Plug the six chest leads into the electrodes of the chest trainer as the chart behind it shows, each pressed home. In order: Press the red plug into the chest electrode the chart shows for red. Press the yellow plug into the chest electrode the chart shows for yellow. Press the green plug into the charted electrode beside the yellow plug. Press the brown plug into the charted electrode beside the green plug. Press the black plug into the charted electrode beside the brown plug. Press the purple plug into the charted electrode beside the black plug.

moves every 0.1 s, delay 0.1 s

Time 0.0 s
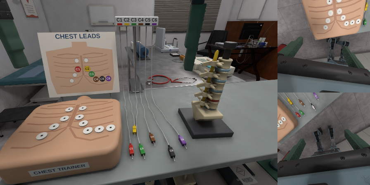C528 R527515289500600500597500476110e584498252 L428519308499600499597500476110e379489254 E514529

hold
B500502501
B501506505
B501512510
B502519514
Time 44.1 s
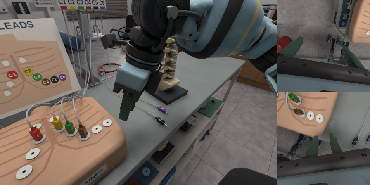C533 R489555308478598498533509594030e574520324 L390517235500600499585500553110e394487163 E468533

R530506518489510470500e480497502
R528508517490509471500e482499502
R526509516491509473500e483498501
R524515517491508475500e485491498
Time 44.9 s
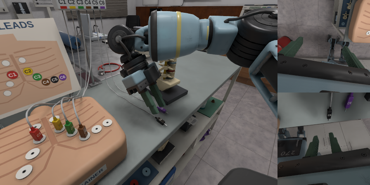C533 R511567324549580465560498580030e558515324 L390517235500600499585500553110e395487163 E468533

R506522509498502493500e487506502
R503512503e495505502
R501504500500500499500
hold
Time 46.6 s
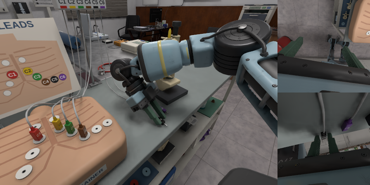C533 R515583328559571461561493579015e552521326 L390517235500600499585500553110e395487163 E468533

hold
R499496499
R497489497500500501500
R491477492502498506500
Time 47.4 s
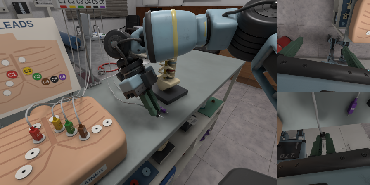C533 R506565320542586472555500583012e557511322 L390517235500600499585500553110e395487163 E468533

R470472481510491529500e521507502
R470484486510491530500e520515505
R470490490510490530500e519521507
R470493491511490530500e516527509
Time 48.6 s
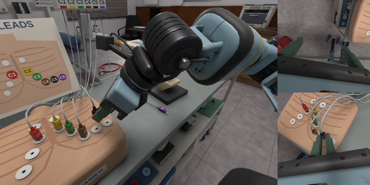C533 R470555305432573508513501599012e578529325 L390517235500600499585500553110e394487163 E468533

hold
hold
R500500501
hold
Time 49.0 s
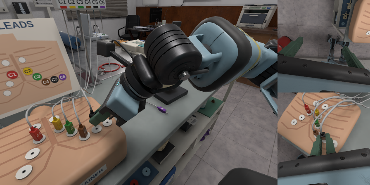C533 R469556304430571508512500599012e578531326 L390517235500600499585500553110e395487163 E468533

hold
R500502500
R501504500
R501505500
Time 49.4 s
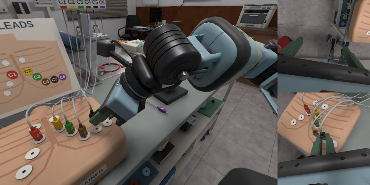C533 R469556304430571508512500599012e578532326 L390517235500600499585500553110e395487163 E468533

R500505500
R500506500
R500506500
R500504500e503499500
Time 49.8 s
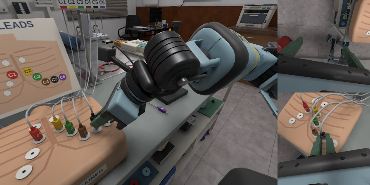C533 R469559304430571508512500599012e578533326 L390517235500600499585500553110e395487163 E468533

hold
hold
R500507501
R500511500
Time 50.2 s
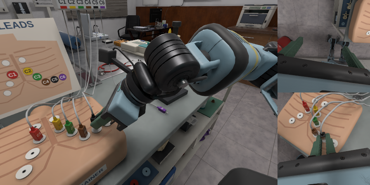C533 R469559304430571508512500599012e579532326 L390517235500600499585500553110e395487163 E468533

R500513500
R500515501500500499500
R500516501
R500514501
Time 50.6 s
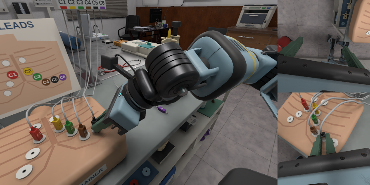C533 R469561304428569509512500599012e579534326 L390517235500600499585500553110e394487163 E468533

hold
R500513501
R500509501
R500504501
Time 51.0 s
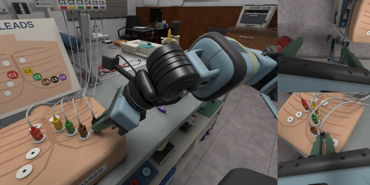C533 R469561304428568509512500599012e580535326 L390517235500600499585500553110e394487163 E468533

R500501501
R500499501
R500498501
hold
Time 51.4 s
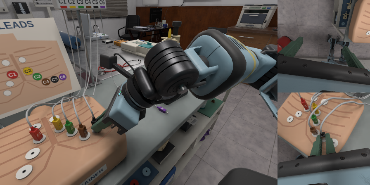C533 R469561304430570508512500599012e579534326 L390517235500600499585500553110e395487163 E468533

hold
R500500500
hold
hold
hold
R500500500500500500518
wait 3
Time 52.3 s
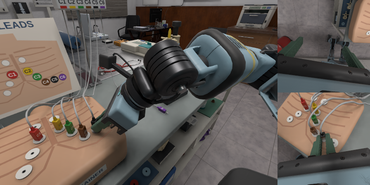C533 R469561304430571508512500599012e579534326 L390517235500600499585500553110e395487163 E468533

hold
hold
R502498500
R506494500
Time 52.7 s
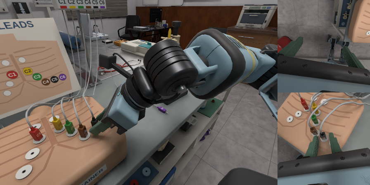C533 R469561304430571508512500599030e579534326 L390517235500600499585500553110e395487163 E468533

R513488501499501498500
R522484505498503493500
R529484510496505486500
R534489516494507478500
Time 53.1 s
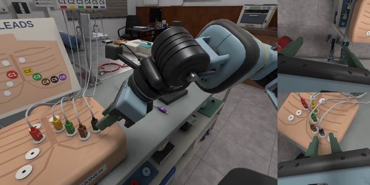C533 R474557305433574509514501599030e583532324 L390517235500600499585500553110e394487163 E468533

R534495521492510472500
R531500523491511469500e482479500
R528503523491511469500
R527504524491511468500
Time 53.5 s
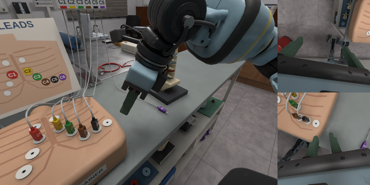C533 R489554313466594506528504596030e580524323 L390517235500600499585500553110e394487163 E468533

R527506524491511468500
R527506524491511468500
R526506523491511469500e472492501
R522508521493509472500e476480495
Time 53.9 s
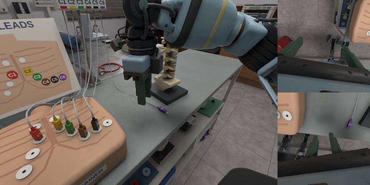C533 R500556323512599493544501590030e568520325 L390517235500600499585501553110e395487163 E468533

R520509520494508475500e477470489
R521515522494508477500e475474489
R522525525494508479500e472486493
R521532526495507481500e471498498
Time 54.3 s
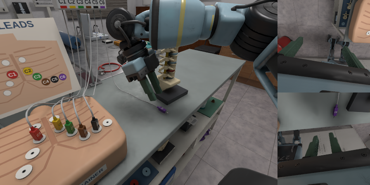C533 R510560332546586479554491584030e558510321 L390517235500600499585500553110e395487163 E468533

R519534524496505483500e473510503
R513528516498503488500e480514505
R507520508499502494500e490512504
R503510503e496505502
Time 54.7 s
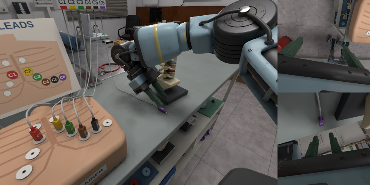C533 R518573342563571469558483580030e547513322 L390517235500600499585500553110e395487163 E468533

R501504501
hold
hold
R499505500
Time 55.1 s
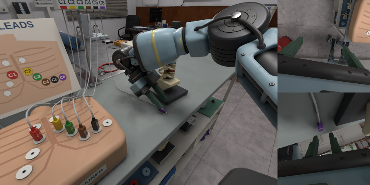C533 R518576343564570468558483579030e546515322 L390517235500600499585500553110e394487163 E468533

R499510500500499500500e500509504
R499511500e502512505
R500510500e503510504
R500508500
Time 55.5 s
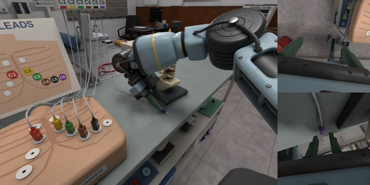C533 R518579343564570469558483580030e546517324 L390517235500600499585500553110e394487163 E468533

R500506500
R500504500
hold
R500500500
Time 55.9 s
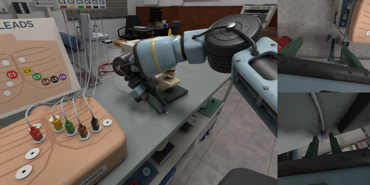C533 R518582343564570469558483580030e546519324 L390517235500600499585500553110e395487163 E468533

hold
R500499500500500500470
hold
R500500500
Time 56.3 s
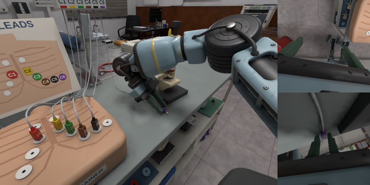C533 R518582343565570469558483580015e546519324 L390517235500600499585500553110e395487163 E468533

hold
R500500499
R498495498
R495487495501499502500
R487475488503497507500
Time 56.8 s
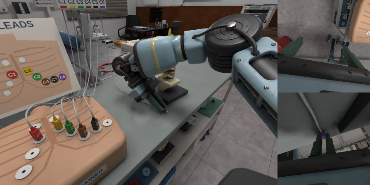C533 R518581342564570468558483580012e546519324 L390517235500600499585500553110e395487163 E468533

R479465480504496513500e516481494
R472460472505494519500e520477491
R469460469506492523500e522479491
R469465471507491525500e524487494
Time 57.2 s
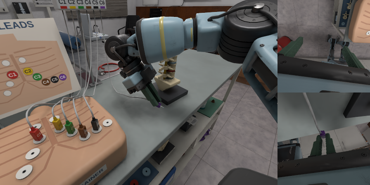C533 R509567334552582477555488583012e552511321 L390517235500600499585500553110e394487163 E468533

R471473475507491527500e525497498
R475483481507491528500e528511504
R478490485507490528500e529523509
R479493487507490529500e527526509
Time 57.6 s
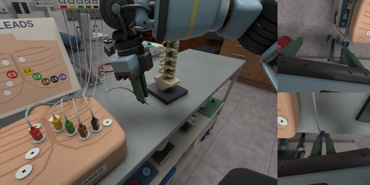C533 R497555323518598493545498589012e563509320 L390517235500600499585500553110e395487163 E468533

R479494488508490529500e527529508
R480494488508490529500
R480495488508490528500
R479498488507490528500
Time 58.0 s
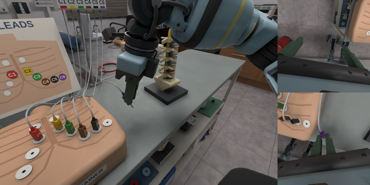C533 R488552318475597505531503595012e575520323 L390517235500600499585500553110e395487163 E468533

R479502487507491526500
R480508487506492523500
R482511487505493519500
R487510491503495512500
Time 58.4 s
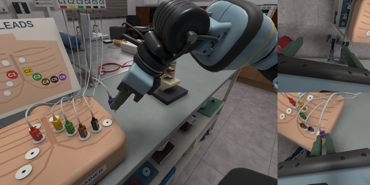C533 R479553312440579509516501599012e584529323 L390517235500600499585500553110e394487163 E468533

R493507495502498506500
R497504498501499503500
hold
R500500500
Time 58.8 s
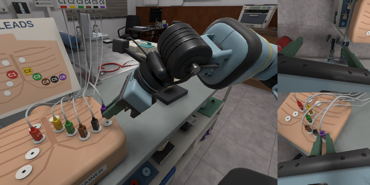C533 R475556309430571509512499599012e586533323 L390517235500600499585500553110e395487163 E468533

hold
hold
R500501500
R501503500e502496498
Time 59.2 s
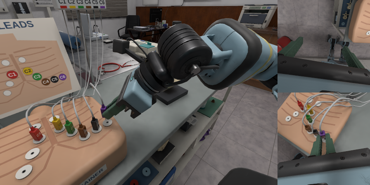C533 R475556309430571509511499599012e586533323 L390517235500600499585500553110e395487163 E468533

R501504500e502499499
R500504500e500501500
R500506500
R500507499
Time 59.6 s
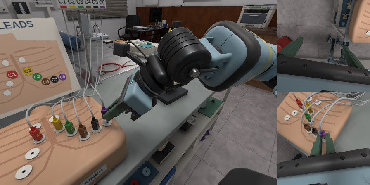C533 R475558309430571509512499599012e587533323 L390517235500600499585500553110e395487163 E468533

R500506499
hold
hold
R499505500
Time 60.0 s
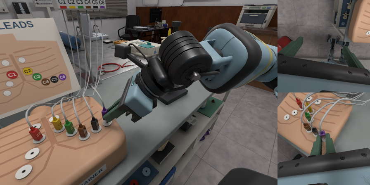C533 R475558309429570509512499599012e587533323 L390517235500600499585500553110e394487163 E468533

R499504500
R499499500
R498493500
R499492500
hold
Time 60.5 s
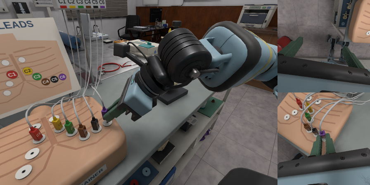C533 R475557309430571509511499599012e587533323 L390517235500600499585500553110e395487163 E468533

hold
hold
R499501501
R499503501
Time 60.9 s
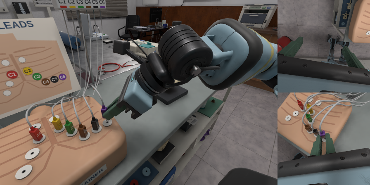C533 R475556309430571509511499599012e587532323 L390517235500600499585500553110e395487163 E468533

R500504501
R500504500
R500505500
R500506500
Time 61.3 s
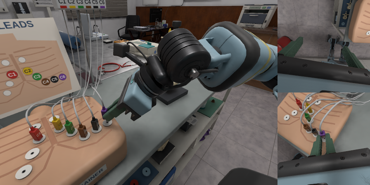C533 R475558309430571509512499599012e587533323 L390517235500600499585500553110e395487163 E468533

R500507500
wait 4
R500506500
R500505499
R499505499
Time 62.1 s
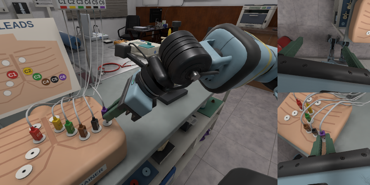C533 R475558310429570509512499599012e587534323 L390517235500600499585500553110e394487163 E468533

R499504500
hold
hold
R500504501
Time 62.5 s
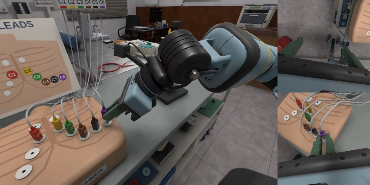C533 R475558309429570509512499599012e587533323 L390517235500600499585500553110e394487163 E468533

R501504501
hold
R502504500
hold
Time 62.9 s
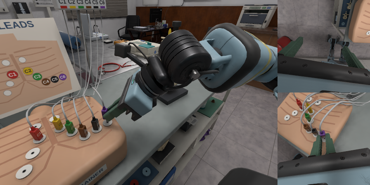C533 R475558310429570509511499599012e588534323 L390517235500600499585500553110e395487163 E468533

R502505499
hold
R500503500
R500502501
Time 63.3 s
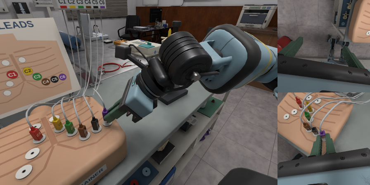C533 R475559309430570509511499599012e588534323 L390517235500600499585500553110e395487163 E468533

R500503500500500499500
R500504500
R500504500499500498500
R500504500
R500505500499500498500
hold
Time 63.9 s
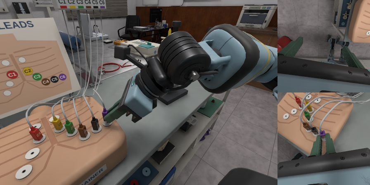C533 R475559309430571508511500599012e587534323 L390517235500600499585500553110e395487163 E468533

R500505500500500498500
R501504500500500498500
R501505500
R501505500499500498500
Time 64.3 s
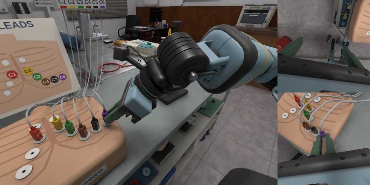C533 R475560309431572508511500599012e587534323 L390517235500600499585500553110e395487163 E468533

R501506500
hold
R500500500500500500500
hold
hold
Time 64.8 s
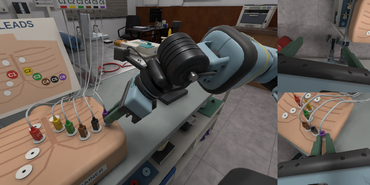C533 R475560309431572508511500599012e587534323 L390517235500600499585500553110e395487163 E468533

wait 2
R500504500
R500508500
R500512500
R500515500
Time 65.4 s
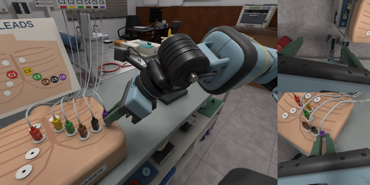C533 R475560309430571508511500599012e587535323 L390517235500600499585500553110e394487163 E468533

R500517500
R500515500
hold
R500513500
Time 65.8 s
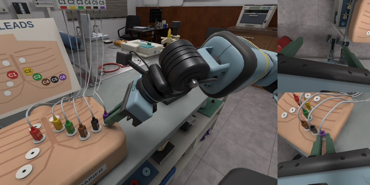C533 R475562310429569509512499599012e588536323 L390517235500600499585500553110e394487163 E468533

R500509500
R499505500
R499501500
R500499500
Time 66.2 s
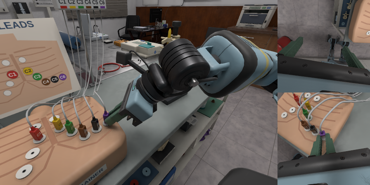C533 R475561309429570508511500599012e588536323 L390517235500600499585500553110e394487163 E468533

R500498500
hold
hold
R500500500
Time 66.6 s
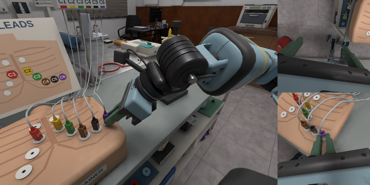C533 R475561309431572508511500599012e587535323 L390517235500600499585500553110e395487163 E468533

hold
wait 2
R500500500500500500518
hold
hold
